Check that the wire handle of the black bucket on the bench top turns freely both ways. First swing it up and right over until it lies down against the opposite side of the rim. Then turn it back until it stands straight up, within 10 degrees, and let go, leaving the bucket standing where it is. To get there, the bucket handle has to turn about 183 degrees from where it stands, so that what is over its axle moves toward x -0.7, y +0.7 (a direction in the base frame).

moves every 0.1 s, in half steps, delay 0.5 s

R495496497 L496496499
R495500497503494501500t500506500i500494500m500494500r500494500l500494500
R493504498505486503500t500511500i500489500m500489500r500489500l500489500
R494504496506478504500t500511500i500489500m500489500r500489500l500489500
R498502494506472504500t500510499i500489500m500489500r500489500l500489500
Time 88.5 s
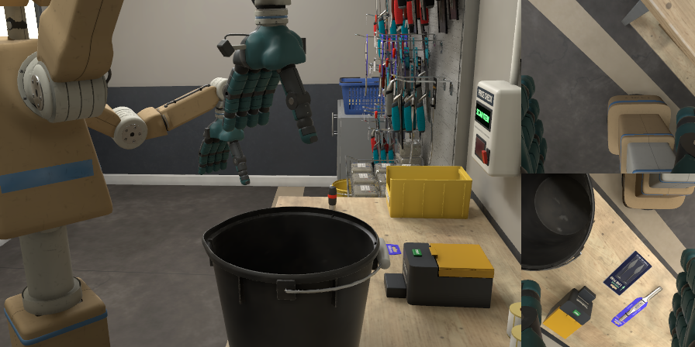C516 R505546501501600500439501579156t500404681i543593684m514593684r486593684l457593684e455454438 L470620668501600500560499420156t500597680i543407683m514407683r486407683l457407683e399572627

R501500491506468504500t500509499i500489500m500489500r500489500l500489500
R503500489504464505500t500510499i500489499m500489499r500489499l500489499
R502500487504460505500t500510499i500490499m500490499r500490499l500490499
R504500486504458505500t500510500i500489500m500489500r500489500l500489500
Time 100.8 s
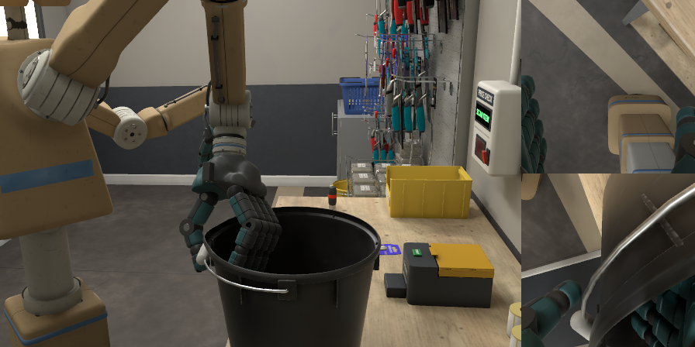C516 R482597461495589454591485462062t500455680i543542683m514542683r486542683l457542683e477465453 L470620668500600500560499420156t500597680i543407683m514407683r486407683l457407683e399572627

R497496497
R499494496499500503500
R498490494497502505500
R498484494496504508500
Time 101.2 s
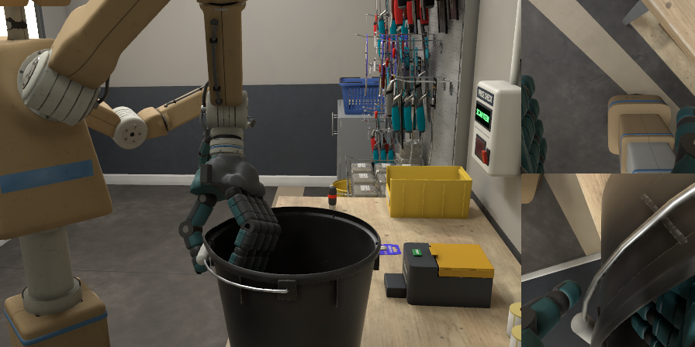C516 R482597461497589455591484462062t500455680i543542683m514542683r486542683l457542683e477466450 L470620668500600500560499420156t500597680i543407683m514407683r486407683l457407683e399572627

R498478494496504508500
R497468492494502508500
R493458492493502511500
R494448494491502510500
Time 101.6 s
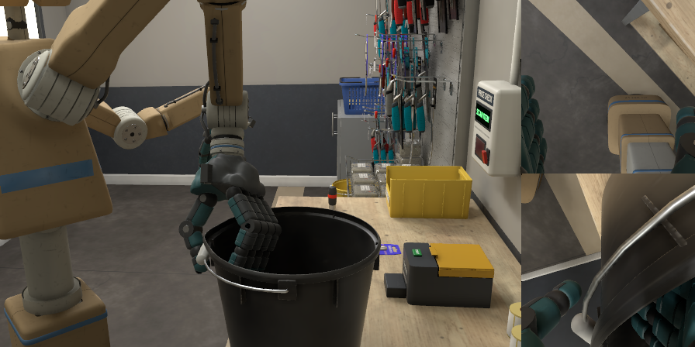C516 R482597461496589455591485462062t500455680i543542683m514542683r486542683l457542683e477465451 L470620668500600500560499420156t500597680i543407683m514407683r486407683l457407683e399572627

R497438497491500510500t500501500
R501428497490496508500
R508424497492494507500
R516422497491492505500
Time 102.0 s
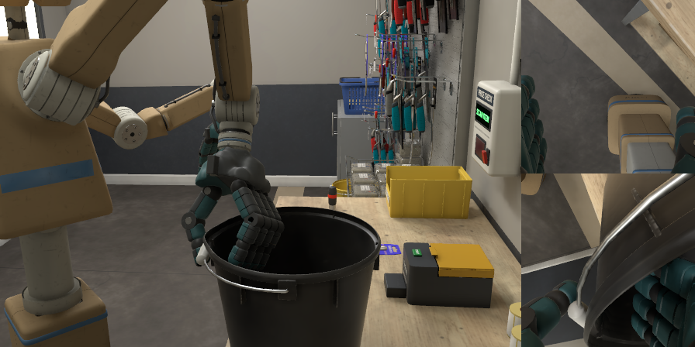C516 R482593461490587452591489460062t500454680i543542683m514542683r486542683l457542683e476465449 L470620668500600500560499420156t500597680i543407683m514407683r486407683l457407683e399572627

R522422497492490503500
R530424496492490501500
R537428496493490498500
R543434496496490495500
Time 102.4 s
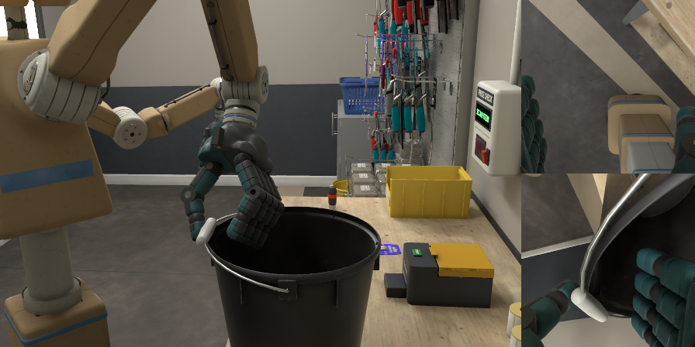C516 R482581461485583447592492462063t500454680i543542683m514542683r486542683l457542683e471462446 L470620668500600500560499420156t500597680i543407683m514407683r486407683l457407683e399572627

R551438494497488492500
R554446490497490491500
R554454492498492488500t500501501
R553462495501492489500
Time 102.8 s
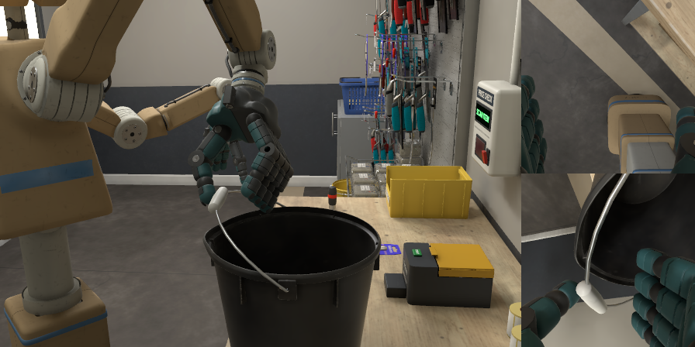C516 R488564461487581442595493469062t500454680i543542683m514542683r486542683l457542683e465459442 L470620668500600500560499420156t500597680i543407683m514407683r486407683l457407683e399572627

R549470494503492491500
R542478492504492492500
R535486492504494492500
R525490494505496496500t500500499
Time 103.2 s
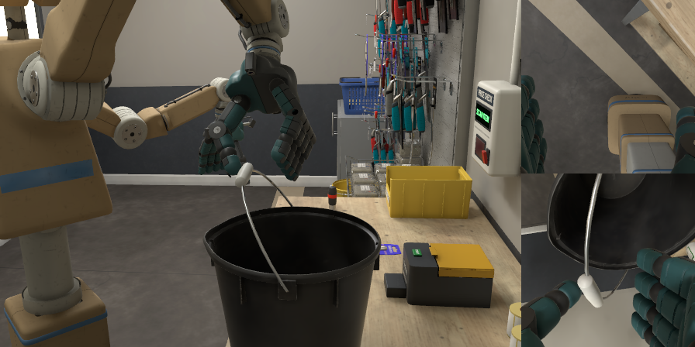C516 R500552460496580440596488476062t500454680i543542683m514542683r486542683l457542683e462458439 L470620668500600500560499420156t500597680i543407683m514407683r486407683l457407683e399572627

R513494494
R504496494502498499500
hold
hold
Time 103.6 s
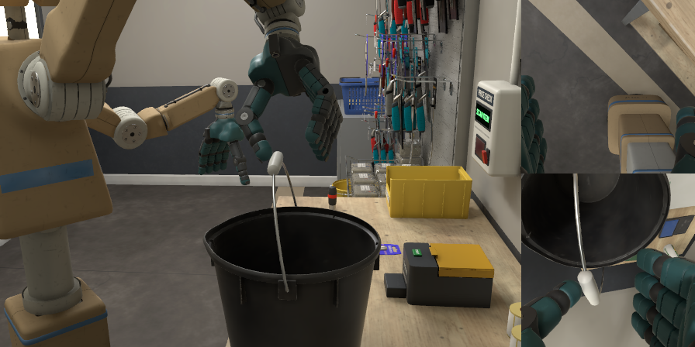C516 R512546460504582443597482482062t500455681i543542683m514542683r486542683l457542683e461459436 L470620668500600500560499420156t500597680i543407683m514407683r486407683l457407683e399572627

R493496498500500500500
hold
hold
R494496496
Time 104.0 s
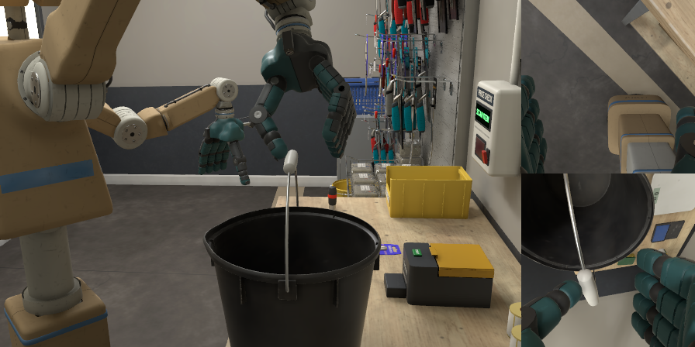C516 R517545459506583445597482483062t500455680i543542683m514542683r486542683l457542683e462461434 L470620668500600500560499420156t500597680i543407683m514407683r486407683l457407683e399572627

R494494496t500497500i500503500m500503500r500503500l500503500
R490490501t500491500i500509500m500509500r500509500l500509500
R484486508502500499500t500486500i500514500m500514500r500514500l500514500
R482478515506500500500t500482500i500517500m500517500r500517500l500517500
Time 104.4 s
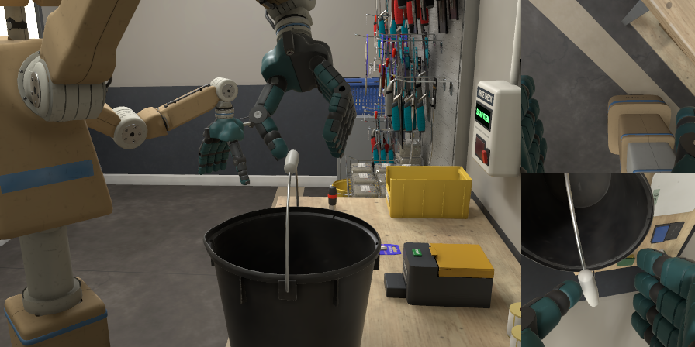C516 R517545459506583445597482483062t500455680i543542683m514542683r486542683l457542683e462461434 L469620668500600500560499420156t500597680i543407683m514407683r486407683l457407683e399572627

R483468518508498499500t500480500i500518500m500518500r500518500l500518500
R489458518508498497500t500479500i500518500m500518500r500518500l500518500
R493452517508498497500t500480500i500518500m500518500r500518500l500518500
R495446510508498497500t500480500i500517500m500517500r500517500l500517500
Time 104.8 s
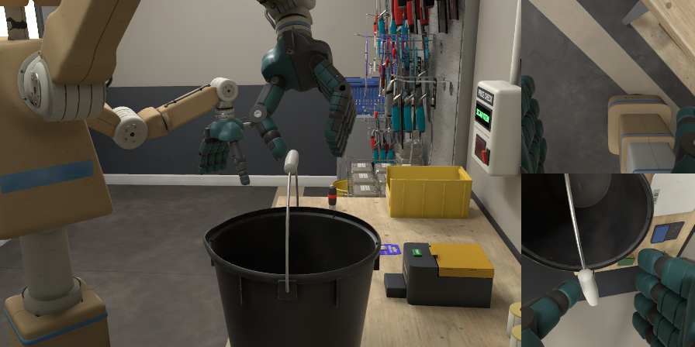C516 R517545459506583445597482483067t500453680i543545683m514545683r486545683l457545683e462461435 L470620668500600500560499420156t500597680i543407683m514407683r486407683l457407683e399572627

R496444501t500481500i500519500m500519500r500519500l500519500
R495446491502500499500t500485501i500517500m500517500r500517500l500517500
R492448490
R492452490
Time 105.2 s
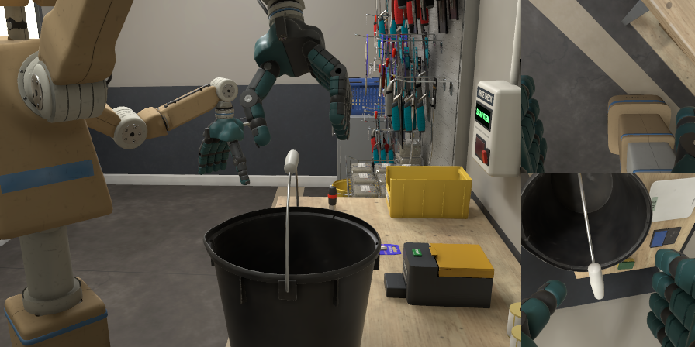C516 R514539464508586450597481484107t500434681i543566684m514566684r486566684l457566684e459459434 L469620668500600500560499420156t500597680i543407683m514407683r486407683l457407683e399572627

R493454492502500499500t500495499i500501500m500501500r500501500l500501500
R492458496504500499500
R492464496504500499500
R495472497504500499500
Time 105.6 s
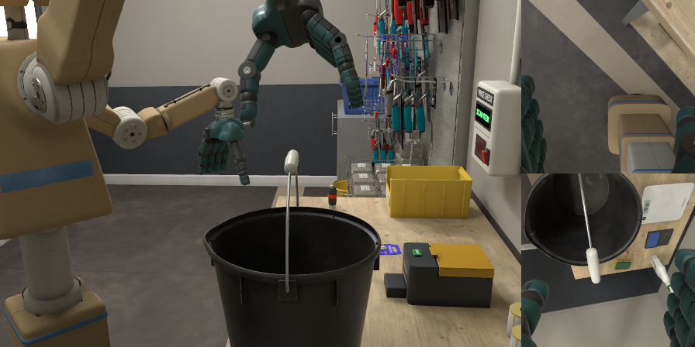C516 R514527465510588453597481484151t500412681i543589684m514589684r486589684l457589684e454457432 L470620668500600500560499420156t500597680i543407683m514407683r486407683l457407683e399572627

R496480501504500499500t500499500
R496486501504500499500
R496490501
hold
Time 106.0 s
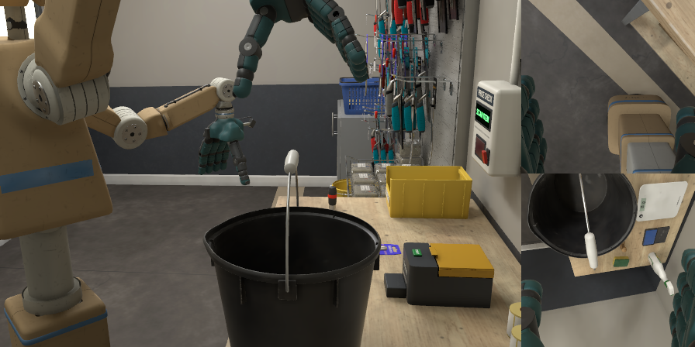C516 R514517464511589455597480484156t500405681i543594684m514594684r486594684l457594684e452457431 L470620668500600500560499420156t500597680i543407683m514407683r486407683l457407683e399572627

R495496497500500500500
hold
hold
hold
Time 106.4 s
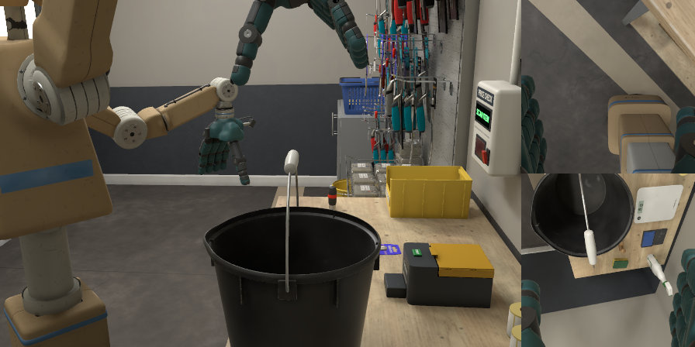C516 R514513465511590458597480484156t500403680i543594684m514594684r486594684l457594684e450457430 L470620668500600500560499420156t500597680i543407683m514407683r486407683l457407683e399572627

hold
R495498497
R495500497
hold
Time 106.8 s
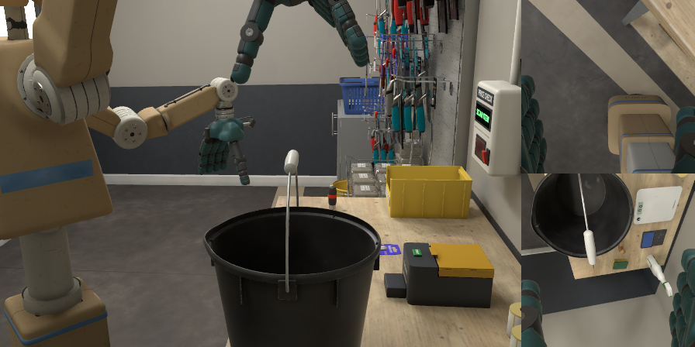C516 R514513465511590459597480484156t500403680i543594684m514594684r486594684l457594684e450457430 L470620668500600500560499420156t500597680i543407683m514407683r486407683l457407683e399572627

hold
hold
hold
hold
hold
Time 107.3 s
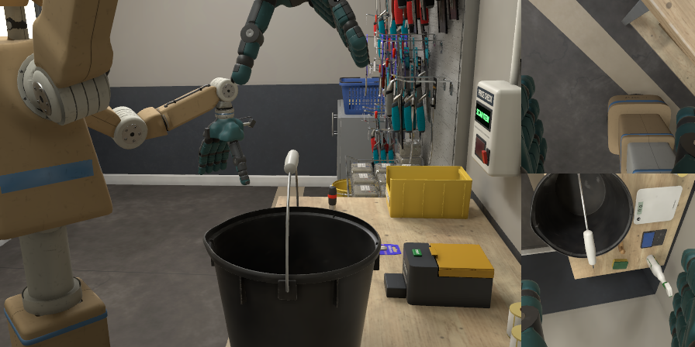C516 R514513465511590458597480484156t500403680i543594684m514594684r486594684l457594684e450457430 L470620668500600500560499420156t500597680i543407683m514407683r486407683l457407683e399572627

hold
hold
hold
hold
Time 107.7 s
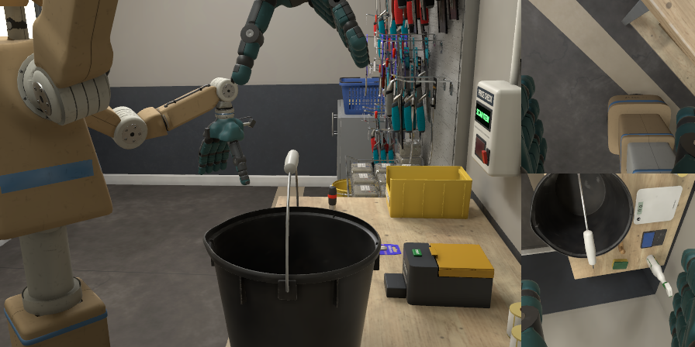C516 R514513465511590458597480484156t500403680i543594684m514594684r486594684l457594684e451457430 L470620668500600500560499420156t500597680i543407683m514407683r486407683l457407683e399572627

hold
hold
hold
hold
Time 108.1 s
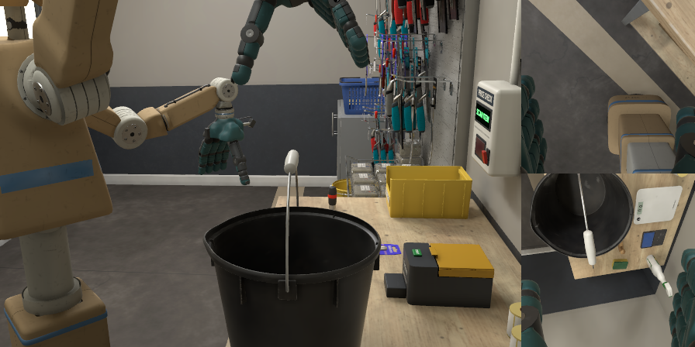C516 R514513465511590458597480484156t500403680i543594684m514594684r486594684l457594684e451457430 L470620668500600500560499420156t500597680i543407683m514407683r486407683l457407683e399572627

done
